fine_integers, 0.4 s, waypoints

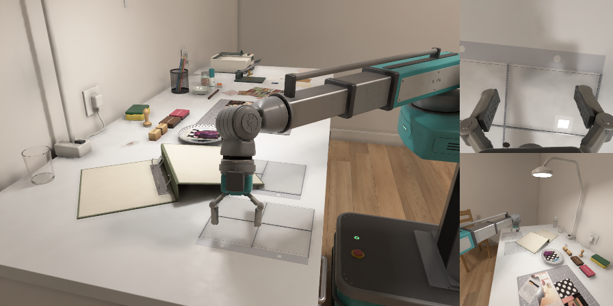R 522 668 779, -8 39 -92, 99 14 -3, 70. Camera 381 1228 1200, 24 -87 -42, -96 -26 0
52244,66755,77874,-18381,-21079,-3458,6981

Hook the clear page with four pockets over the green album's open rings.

52006,68070,77851,-18385,-21075,-3445,6998
